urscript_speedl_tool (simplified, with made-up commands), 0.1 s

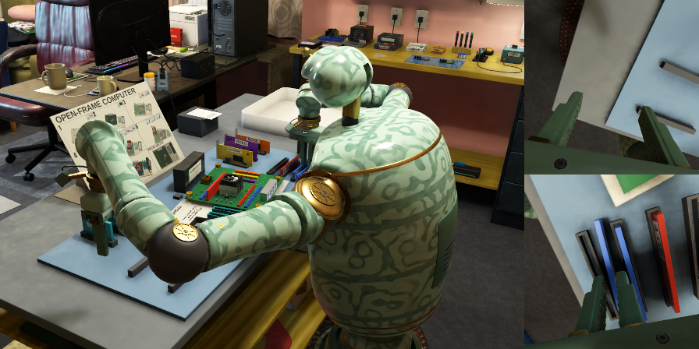R 154 709 1553, 1 100 0, -84 1 54, 13. L -286 592 908, 0 100 0, 32 0 95, 63. Base. Camera 1595, 1 44 90, 100 -2 0

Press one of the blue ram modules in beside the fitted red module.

right: speedl(in_tool([0.004, -0.005, 0.052, 0.00, 0.00, 0.00]), a=5)
right: rq_move(226)
left: speedl(in_tool([0.000, 0.000, 0.000, 0.00, 0.00, 0.00]), a=5)
left: rq_move(108)
set_base([0.000, 0.000, 0.00])
